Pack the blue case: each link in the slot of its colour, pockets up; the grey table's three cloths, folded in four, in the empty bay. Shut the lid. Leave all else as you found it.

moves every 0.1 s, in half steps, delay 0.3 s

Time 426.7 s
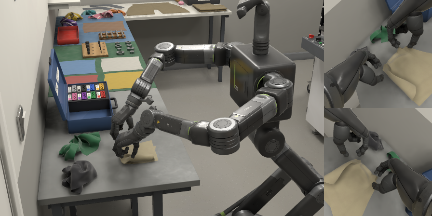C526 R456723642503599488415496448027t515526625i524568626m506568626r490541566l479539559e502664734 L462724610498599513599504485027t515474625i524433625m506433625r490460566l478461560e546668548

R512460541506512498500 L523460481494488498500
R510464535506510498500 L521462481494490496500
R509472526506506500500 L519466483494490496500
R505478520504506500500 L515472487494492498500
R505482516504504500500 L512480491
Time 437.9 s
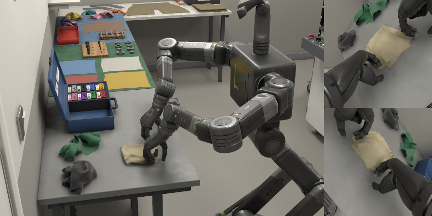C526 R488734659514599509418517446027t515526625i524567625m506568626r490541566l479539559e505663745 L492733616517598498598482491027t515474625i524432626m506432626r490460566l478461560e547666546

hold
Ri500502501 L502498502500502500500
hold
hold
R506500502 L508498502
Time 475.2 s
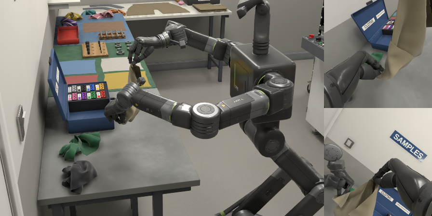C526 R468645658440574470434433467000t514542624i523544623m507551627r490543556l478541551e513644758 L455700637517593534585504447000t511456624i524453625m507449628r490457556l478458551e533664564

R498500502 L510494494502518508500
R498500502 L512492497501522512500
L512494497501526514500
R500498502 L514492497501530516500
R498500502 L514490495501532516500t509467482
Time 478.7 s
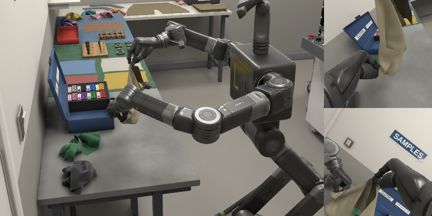C526 R468646658440574470434433467000t514542624i523544623m507551627r490543556l478541551e513644759 L458698635512594531568514428000t509451622i523456623m508444630r490457556l478458551e534667563

R558540495511506474500 L486490505490484502500
R564548495513508471500 L484492507490480504500
R562552495513508471500e487482469 L482490507488478503500
R558558495511508470500e487488471 L482490509488478503500
R484478499496498510500e503506512 L500498500500500500500
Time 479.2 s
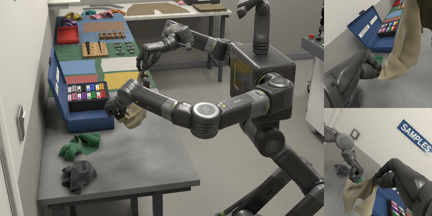C526 R479655658452585478422448466000t514542624i523544623m507551627r490543556l478541551e511642755 L455697636508596525576510436000t509451622i523456623m508444630r490457556l478458551e533663564

L502498500
hold
hold
hold
R502498498
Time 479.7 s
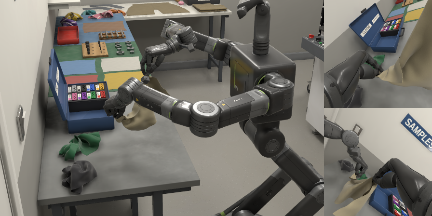C526 R481657658456587481419452466000t514542624i523544623m507551627r490543556l478541551e510641753 L454697637507597524577510437000t508451622i523457623m508444630r490457556l478458551e532662565

hold
hold
hold
hold
Lt511472485i496511495m496522488
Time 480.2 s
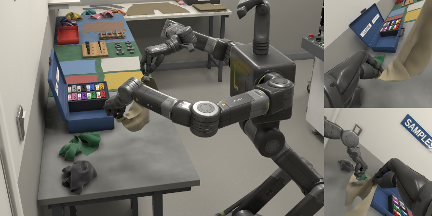C526 R481657658455587481420451466000t514542624i523544623m507551627r490543556l478541551e510642753 L454697637507597524577510437000t508451622i523457623m508444630r490457556l478458551e532662565

Lt509486493i499500499m497514490r499501502l500501501
Lt506516503i502481504m499492496r500502506l501501503
Lt504534503i503468503m499476498r500501506l501502507
Lt509536504i503463502m500473497r500502508l501501505
Lt504530500i499478499m499480498l500501503
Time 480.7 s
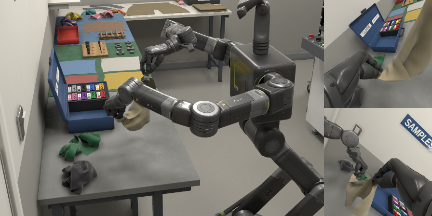C526 R481657658455587480420451466000t514542624i523544623m507551627r490543556l478541551e510642753 L454697637507597524577510438000t507450621i522456623m507442629r490457557l478459551e532662565

Lt502513499i499488499m499493498l500500502
Li499496499m500500499
Lr500500501l500500502
hold
Lt500499500
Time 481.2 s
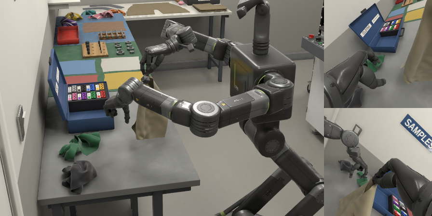C526 R481657658455587480420451466000t514542624i523544623m507551627r490543556l478541551e510642753 L454697637507597524577510437057t515489624i524418626m506416625r490460565l478461558e532662565

hold
hold
hold
hold
hold
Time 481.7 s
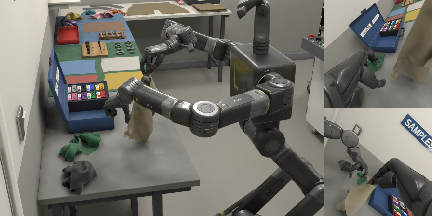C526 R481657658455587480420451466000t514542624i523544623m507551627r490543556l478541551e510642753 L454697637507597524577510437057t515489624i524417625m507417625r490460566l478461559e532662565

hold
hold
hold
hold
hold
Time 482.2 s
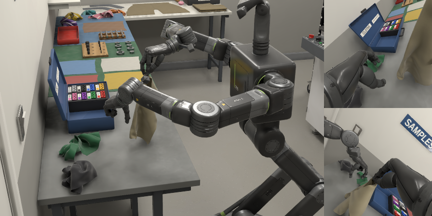C526 R481657658455587480420451466000t514542624i523544623m507551627r490543556l478541551e510642753 L454697637507597524577510437057t515489624i524417625m507417625r490460566l478461559e532662565

hold
hold
hold
hold
hold
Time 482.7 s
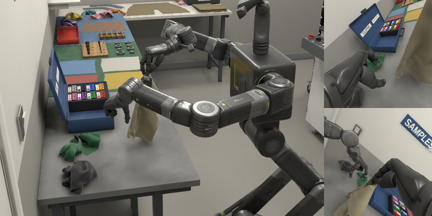C526 R481657658455587480420451466000t514542624i523544623m507551627r490543556l478541551e510642753 L454697637507597524577510437057t515489624i524417625m507417625r490460566l478461559e532662565

hold
hold
hold
hold
hold
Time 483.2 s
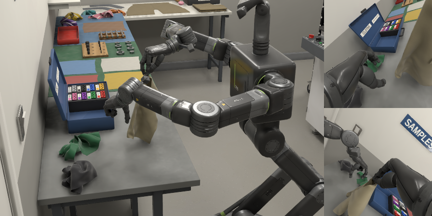C526 R481657658455587480420451466000t514542624i523544623m507551627r490543556l478541551e510642753 L454697637507597524577510437057t515489624i524417625m507417625r490460566l478461559e532662565

hold
hold
hold
hold
hold
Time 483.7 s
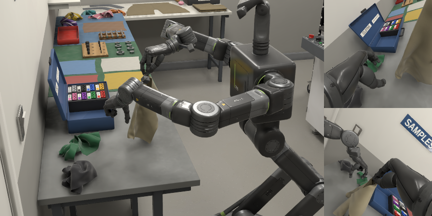C526 R481657658455587480420451466000t514542624i523544623m507551627r490543556l478541551e510642753 L454697637507597524577510437057t515489624i524417625m507417625r490460566l478461559e532662565

hold
hold
hold
hold
hold
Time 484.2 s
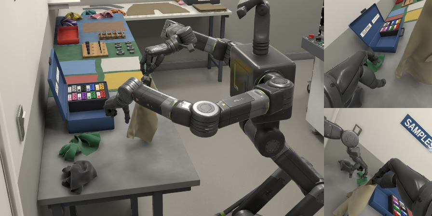C526 R481657658455587480420451466000t514542624i523544623m507551627r490543556l478541551e510642753 L454697637507597524577510437057t515489624i524417625m507417625r490460566l478461559e532662565

hold
hold
hold
hold
hold
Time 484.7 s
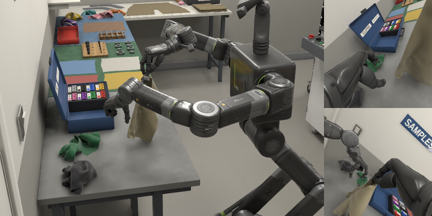C526 R481657658455587480420451466000t514542624i523544623m507551627r490543556l478541551e510642753 L454697637507597524577510437057t515489624i524417625m507417625r490460566l478461559e532662565

hold
hold
hold
hold
hold
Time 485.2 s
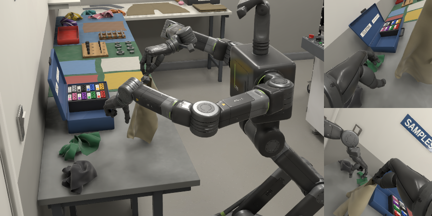C526 R481657658455587480420451466000t514542624i523544623m507551627r490543556l478541551e510642753 L454697637507597524577510437057t515489624i524417625m507417625r490460566l478461559e532662565

L502502500504500496500
L502508500508502490500
L502514500513504485500
L500518500515504483500
L500520500517504481500
L502524498517504479500
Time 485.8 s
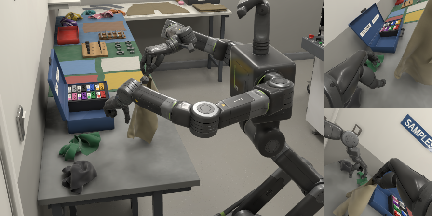C526 R481657658455587480420451466000t514542624i523544623m507551627r490543556l478541551e510642753 L454698637510596527577509437057t515489624i524417625m507417625r490460566l478461559e532663565

L502522500517504479500
L502522500517504479500
L502522500517506479500
L500524498517506479500
L500524500517504479500
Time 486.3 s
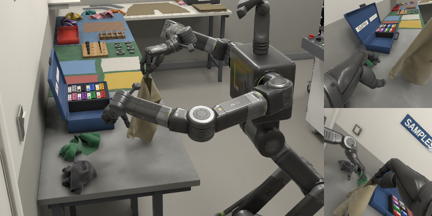C526 R481657658455587481420451466000t514542624i523543623m507551627r490543556l478541551e510642753 L455703637527588540576505436057t515489624i524417625m507417625r490460566l478461559e530670571

L502524500517504479500
L506526504517504481500
L512528509515504483500
L523536517511502486500
L531540525506502492500
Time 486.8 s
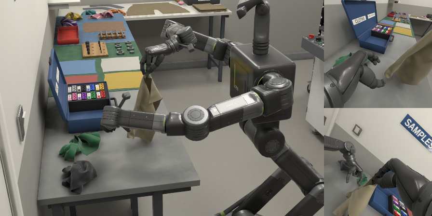C526 R481657658455587481420451466000t514542624i523543623m507551627r490543556l478541551e510642753 L455709638545574551574502433057t515489624i524417625m507417625r490460566l478461559e526675582

L535542530
L535536530
L529528523e515524477
L521520515
L512508509
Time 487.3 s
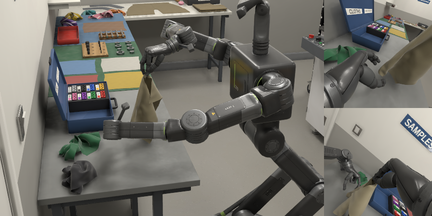C526 R481657658455587480420451466000t514542624i523544623m507551627r490543556l478541551e510642753 L460719643553564556573500431057t515489624i524417625m507417625r490460566l478461559e527682585

hold
hold
hold
L502498498
hold
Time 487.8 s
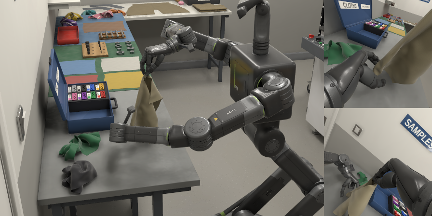C526 R481657658455587480420451466000t514542624i523544623m507551627r490543556l478541551e510642753 L464723647553564556573500431057t515489624i524417625m507417625r490460566l478461559e530686582

hold
Lt500495500i500505500m500504500
Lm500505500
Lt500495500i500505500m500505500
Lt500496500i500505500m500505500
Lt500496500i500505500m500505500
Lt500496500i500504500m500505500
Lt500496500i500504500m500505500
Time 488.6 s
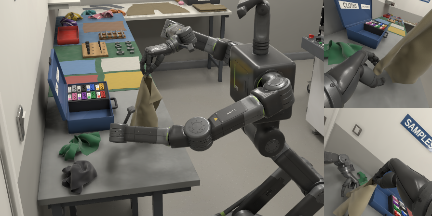C526 R481657658455587480420451466000t514542624i523544623m507551627r490543556l478541551e510642753 L464723647553564556573500431047t515484624i524422625m507422625r490460566l478461559e530686582

Lt500496500i500504500m500505500
Lt500496500i500504500m500505500
Lt500496500i500504500m500505500
Lt500496500i500504500m500505500
Lt500496500i500504500m500505500
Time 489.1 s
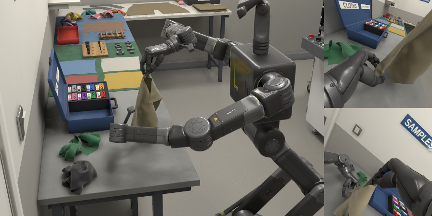C526 R481657658455587480420451466000t514542624i523544623m507551627r490543556l478541551e510642753 L464723647553564556573500431034t515479624i524429625m506430625r490460566l478461559e530686582

Lt500496500i500504500m500505500
Lt500495500i500504500m500505500
Lt500495500i500504500m500505500
Lt500495500i500504500m500505500
Lt499496500i500504500m500505500
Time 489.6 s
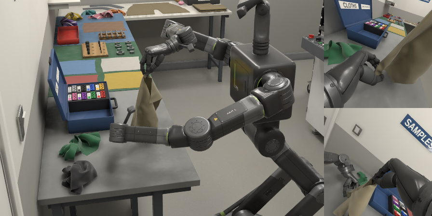C526 R481657658455587480420451466000t514542624i523544623m507551627r490543556l478541551e510642753 L464723647553564556573500431022t515473624i524435625m506437625r490460566l478461559e530686582

Lt499495500i500504500m500505500
Lt500495500i500504500m500505500
Lt500495500i500504500m500505500
Lt500495500i500505500m500505500
Lt500495500i500505500m500505500
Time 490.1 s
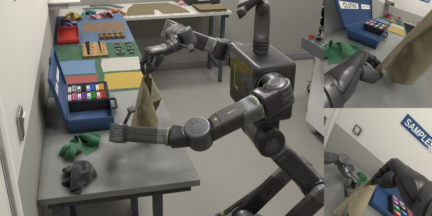C526 R481657658455587480420451466000t514542624i523544623m507551627r490543556l478541551e510642753 L464723647552564556573500431008t515466625i524441625m506445625r490460566l478461559e530686582

Lt500495500i500505500m500505500
Lt500493500i500505500
Lt500491499i500506499
Lt500494498i499504499m499505498
Lt501487496i498506498m499508496r500500499
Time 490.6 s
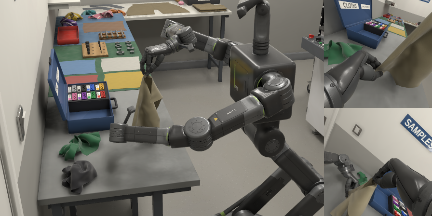C526 R481657658455587480420451466000t514542624i523544623m507551627r490543556l478541551e510642753 L464723647552564556573500431000t515462626i524447626m507450627r490460566l478461559e530686582

Lt501480493i497508497m498511494r500500497l501500497
Lt502476491i497509496m498512493
Lr500500497
Lr500500497l501499498
Ll501499498
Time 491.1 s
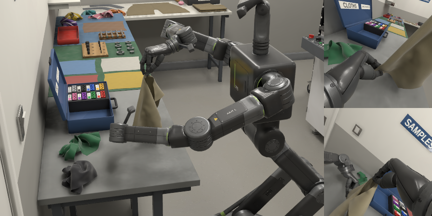C526 R481657658455587480420451466000t514542624i523544623m507551627r490543556l478541551e510642753 L464723647553564556573500431000t515461626i524450626m507450627r490460565l479461558e530686582

Lr500500497l500499498
Lr500500497l500500498
Ll500500498
Lr500499497l500499498
Ll500499498
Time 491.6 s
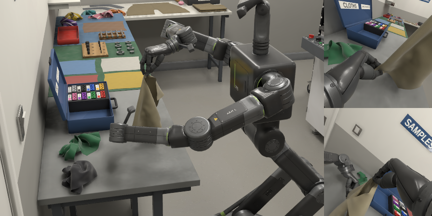C526 R481657658455587480420451466000t514542624i523544623m507551627r490543556l478541551e510642753 L464723647553564556573500431000t515460626i524449626m506450627r490460560l479460554e530686582

hold
Lr500499499l500499499
hold
Lr500499499
Lr499499499
hold
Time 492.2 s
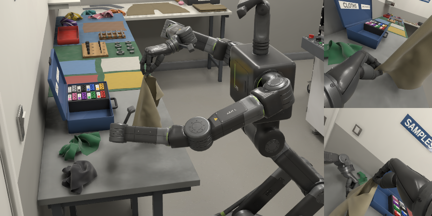C526 R481657658455587480420451466000t514542624i523544623m507551627r490543556l478541551e510642753 L464723647553564556573500431000t515460626i524449626m506450627r490459557l478458551e530686582

Lr500499499
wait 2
R510502500502500498500 L496492498496500504500
R516508501502500494500 L488486497494502508500
R522512501504502492500 L480476499489502514500
R524516501504502490500 L474472501487502517500
R528520499505502488500 L470468501485504519500
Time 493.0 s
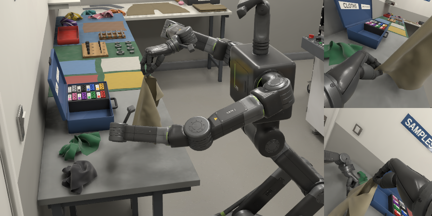C526 R482658658456588481419452466000t514542624i523544623m507551627r490543556l478541551e510642753 L463723647552566555573500431000t515460626i524449626m506450627r490457556l478458551e530686582

R532524501505502486500 L468468499483504521500
R534526502507504486500 L466466498481504521500
R534526502507504484500 L468466499481504521500
R534530500507504484500 L468466499483504521500
R530534499507502484500 L468466499483504523500
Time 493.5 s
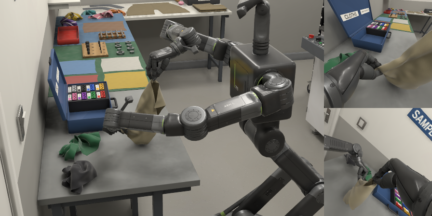C526 R489663659465592485414462466000t514542624i523543623m507551627r490543556l478541551e510641751 L455717646542580544570502429000t515460626i524449626m506450627r490457556l478458551e526678586

R526538499507502486500 L472464501483504523500
R520540499505504486500 L476462501483504523500
R516542497505504486500 L480460503483506523500
R514546497505502486500e492512492 L482458503485506523500
R512546497505502486500e494516490 L482458503485506523500
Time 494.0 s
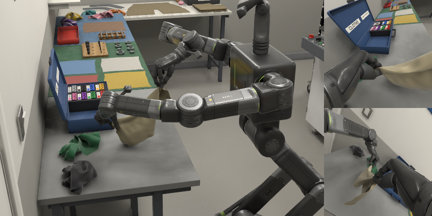C526 R496673660476597492409475466000t514541624i523543623m507551627r490543556l478541551e508642748 L446709645527592529567504426000t515460626i524449626m506450627r490457556l478458551e523668593

R512544497505502488500e492520492 L482460501485504523500
R512542497505504488500e492520490 L484460503485504521500e498466508
R512538497505502488500 L486464501485504519500
R510530496502502490500 L488466501487504517500
R510530496502502492500 L492480502491504514500
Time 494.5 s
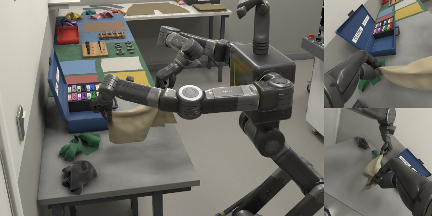C526 R499685660488599496406487468000t514541624i523543623m507551627r490543556l478541551e506646745 L440700646509599514563506422000t515460626i524449626m506450627r490457556l478458551e522661594

R506522496502502494500 L494482502494502510500
R506516498502502496500 L496486500496502506500
R504508498 L500492498498500504500
L502496498
hold
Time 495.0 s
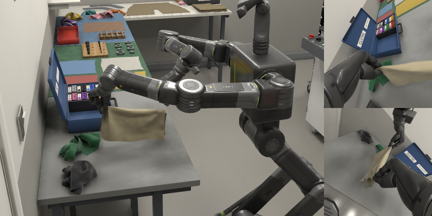C526 R501692659495600499405495470000t514545623i523544624m507547625r490543556l478541551e504651743 L436694646498600505560505420000t515460626i524449626m506451627r490457556l478458551e522655596

Rt500497501i500505501m500503500r500499503l501499502
Rr500498506l501498505
Ri500504501r500498507l501498506
Rt502516493i498493497m499492495r499500500l500501500
Rt502515493i498493497m499492495l500501498
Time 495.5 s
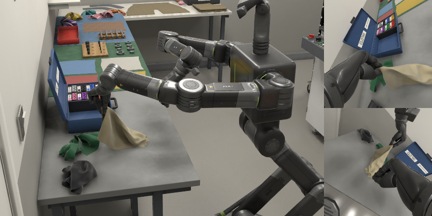C526 R501693659496600499405496470000t515545624i524548625m506549626r490542557l478541552e504651743 L436693646497600504560506420000t515460626i524449626m506451627r490457556l478458551e522655596

Rt501506497i499497499m499496498r500500497
Rt501499500i499500500m499500500r500501497l500501498
Rt501499500r500501498
Ri500499500r500501500l501500500
Rt501501499i500499500r500499502l501499501
